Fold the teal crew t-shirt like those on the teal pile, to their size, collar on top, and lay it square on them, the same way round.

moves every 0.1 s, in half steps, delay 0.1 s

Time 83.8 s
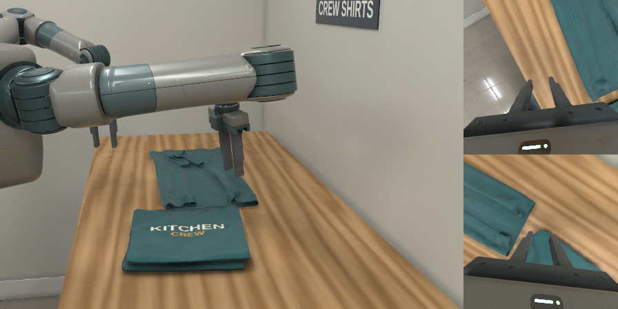C514 R501602618509598515552508415045e516525526 L403599675504599511600497491044e329511711

R512500510503526508500 L530496484498450499500
R511500512503526508500 L529496482498450499500
R512500513503528508500 L529496482498450499500
R512498513503528508500 L529496482498450496500
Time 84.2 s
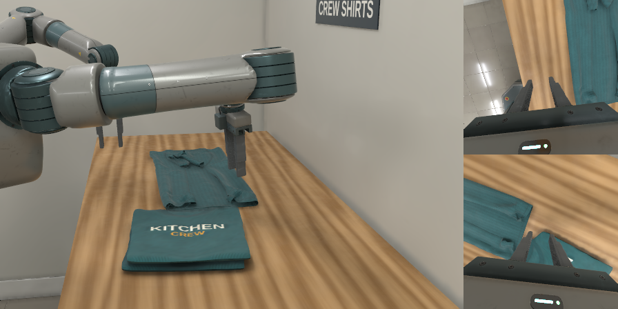C514 R503602620507599516539512409045e516526526 L408598673501599511598497518044e337510710

R512498513503528508500 L529496482498448496500
R512498513503528508500 L529498482497448497500e540492490
R512498513505530510497 L527498481497450497500
R514498512505530510500 L530498481497450497500
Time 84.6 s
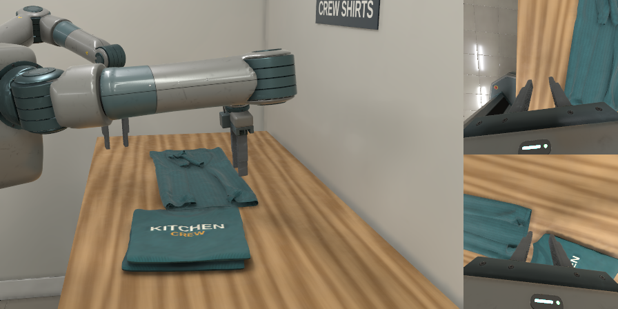C514 R505602622505599516525515404045e516527527 L412598670500600510590496544044e343509709

R514498512504530511500 L528498480500450497497
R512500513504530511500e500502506 L528498480501450496500
R511500515504532511500 L528500480504450493500
R511500515505532510500 L530500478506452490500
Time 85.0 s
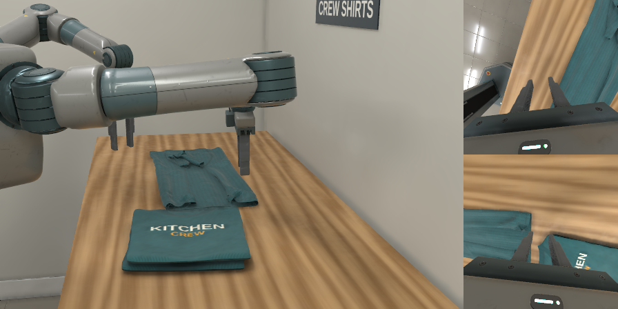C514 R507602624502598518508518402042e516528528 L417598668499600509575495566041e349508707

R511498515505532510500 L530502478508452491500
R511500515504532511500 L531502477509452489500
R511500515504532511500 L531504477509452489500
R510500516504534511500 L531506477509452489500e555490476
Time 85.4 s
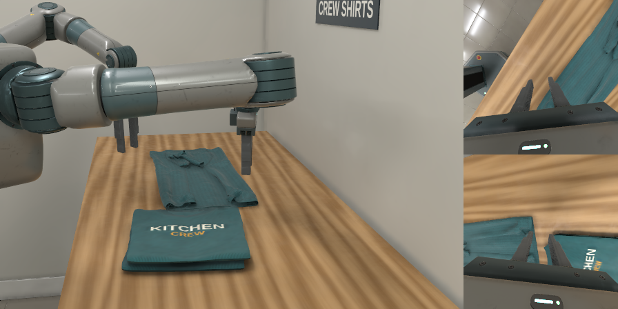C514 R509602626499598520490520402042e516528528 L422598664500599513556489582041e356506704

R510498516505534510500 L531506477509450489500
R507498517505534510500 L531506474509450489500
R508498515504532511500 L532506472509450489500
R505500515504532511500 L531508474508452491500
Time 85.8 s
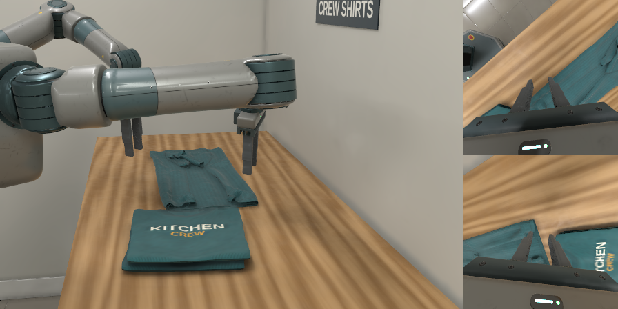C514 R511603629498597522472521406042e516529529 L427600661501598519532482593041e364505701

R507500517504532511500 L531510474508452491500
R505502515504532511500 L531510474508452491500
R504500517505532512500 L529512472509452489500
R504502517507532514500 L529512472509452489500e560500462
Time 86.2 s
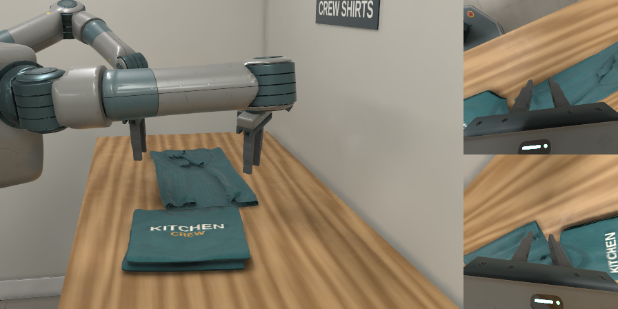C514 R512603631495597524455520413042e516530530 L432601657500597523506477597041e373505696

R504502517508532515500 L528512474509452489500
R504506517508530515500e500510500 L528512474509450489500
R503508515508528515500 L528512474509450489500
R504510517508528515500 L527512475509452489500
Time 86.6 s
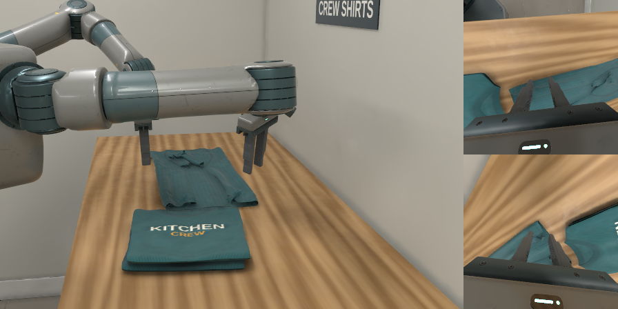C514 R513604634492595529440519422042e517532529 L437603653499596528480472594041e382504690

R503512515508528515500 L527512475509452489500
R503516515508528515500 L525512477508452491500
R503518515508528515500 L524514476509452489500
R503518515508526515500 L522514477510452488500
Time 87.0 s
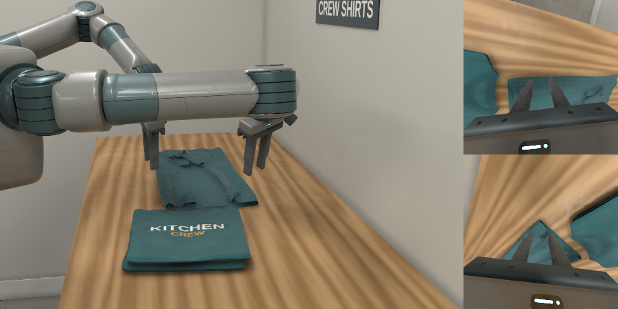C514 R514606636489593534428516433042e517534529 L441606649496595532455470584041e390506684

R503518515508526515500 L521514479512454484500
R500520516508526515500 L523514480511456481500
R500520516508524515500 L523514480511456478500
R500520516508524515500 L520516480513456476500
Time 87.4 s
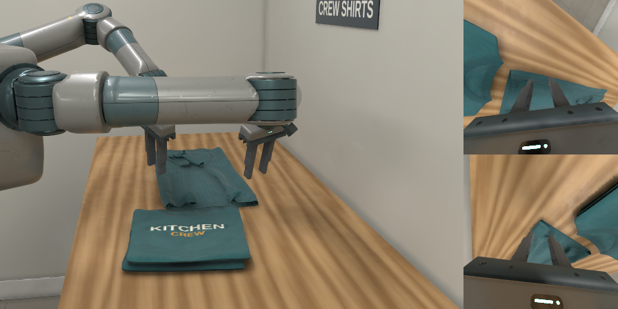C514 R515610639487591540418512444042e517537528 L445608646495593536434470569041e397507679

R500522516507524514500 L520518480513456476500e540510463
R500522516507524514500 L520518480514456478500e542508457
R499522513505522512500 L520520480514458478500
R499524513506522511500 L520522480514458478500
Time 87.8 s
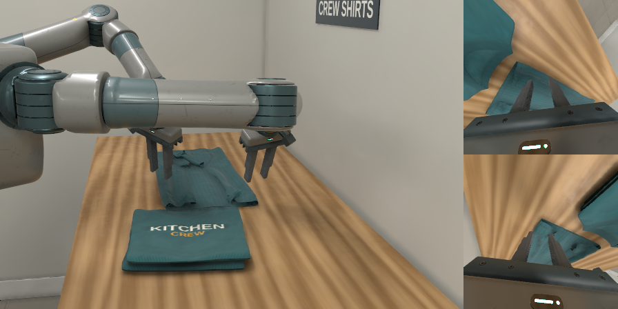C514 R515613641485588545411508455042e517540527 L449611643497591541417475549041e402508673

R499520513506520511500 L519522482513458476500
R498520514506520511500 L519522482513456476500
R497520513506520511500 L516522482513456476500
R498518511506518511500 L517524483513456476500
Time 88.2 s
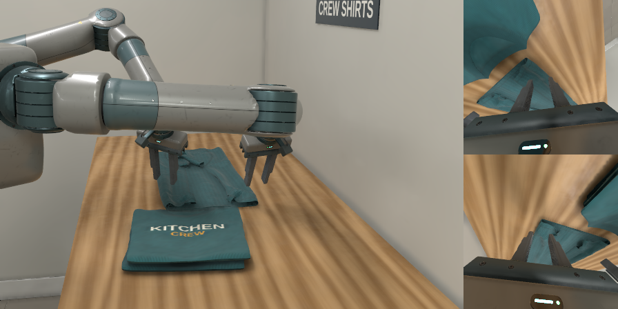C514 R516617643485586549406503465042e517543527 L452614640497588547405483527041e408511667

R498518511505518510500 L516524482514458478500
R499518510505516510500 L517524483514458478500
R496516510505516510500 L516524482514458478500e533546462
R496516510503516508500 L514526483513456476500e528562474
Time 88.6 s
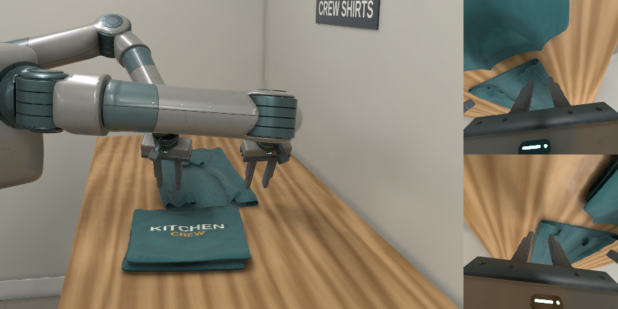C514 R516620645485584553403499474042e517546526 L455618637496585553400493504041e414515660

R495514509503514508500 L513526485513458476500e525564477
R496510507503510505500 L509518489510470482500
hold
hold
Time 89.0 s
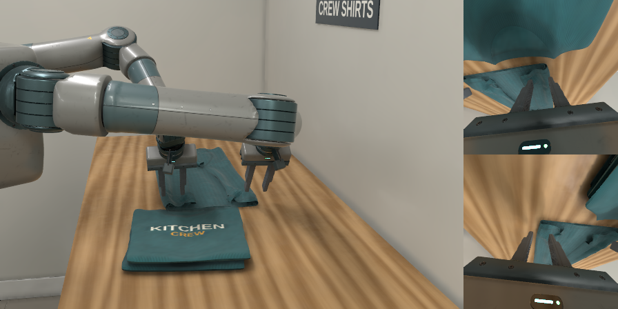C514 R516622646485582555402495481042e516548526 L457622635494582557401504483041e418523656

hold
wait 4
L496498502
R494498500
hold
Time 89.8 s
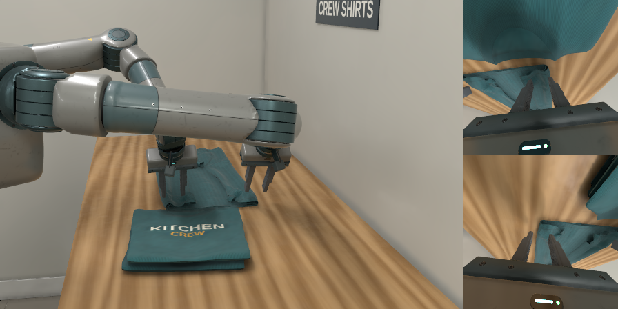C514 R516623646485582556402495482042e516548526 L458622635494582557402505482041e418524655

hold
R497496500
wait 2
R494506500 L496506502
R490516502 L493516502
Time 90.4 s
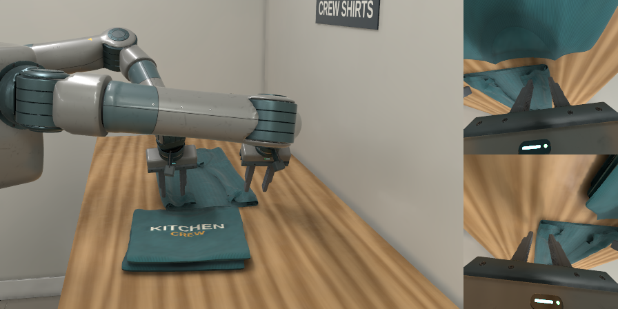C514 R515622646485582556402495482042e516548526 L457622635494582557402505482041e418524656

R486528504 L492528503e499538510
R483532504 L490534505500498500500e496558520
R483534504498502499500 L489536504
R485530503 L490532505
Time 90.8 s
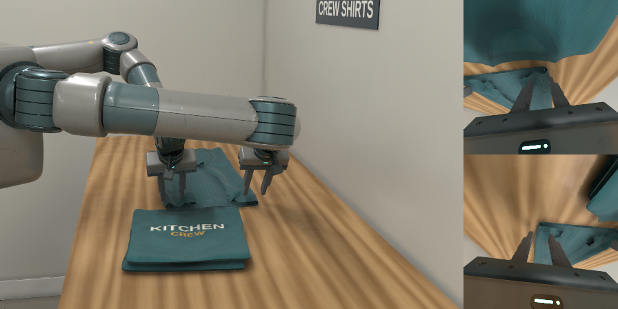C514 R514626647485582556402495481042e516550527 L457626636494582557402505482041e418528657

R487520502
hold
R496502499500500500500 L496502499498500499497
L496500499498500499509
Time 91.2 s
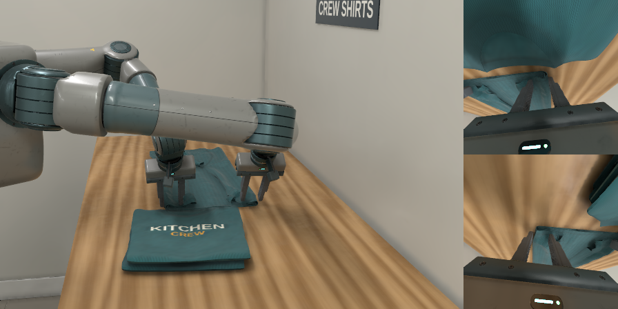C514 R513630647486582555402495482042e516551528 L456630636493582557402505481041e418533658

hold
L497498500500500500500
hold
hold
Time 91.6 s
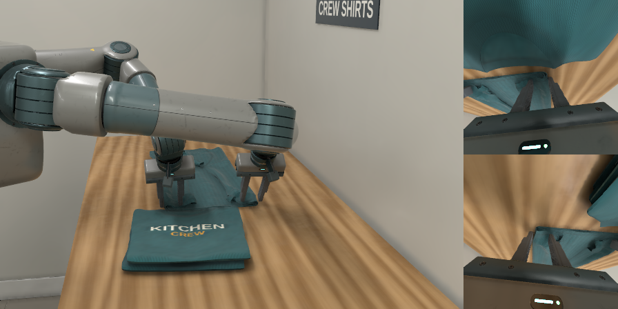C514 R512630647486582555402495482042e516551528 L456630636494582557402505481040e418533659

R497498500
R497500500 L497502500
R497502500 L497504500
R497504500 L497506500
R497506500 L497508500
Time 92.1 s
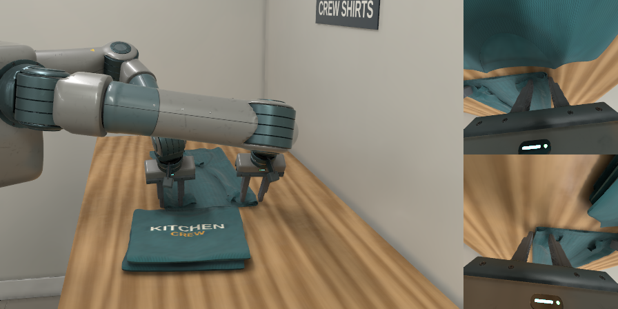C514 R513631647486582555402495482042e516551528 L456631636494582557402505481040e418533658

R496506499 L497508500
R496506499 L497508500
R496506499 L498508499
L497508500
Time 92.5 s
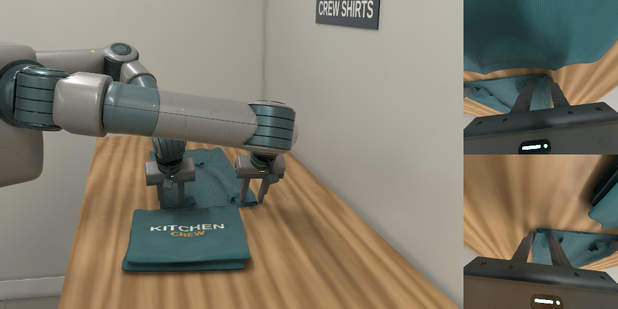C514 R512632647486582556402495482041e516552528 L456632636494582557402505481040e418534658

L497508500
R497504500500500500494 L499508502499500502494
R494504500 L500506500
R494504500500500500495 L502506501499500502494
